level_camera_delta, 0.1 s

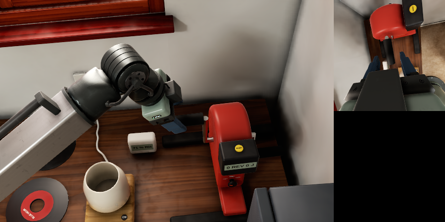R -25 656 511, 36 90 23, 9 21 -97, 58. Camera 972, -6 78 62, 100 7 0

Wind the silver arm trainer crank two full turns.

R501502500
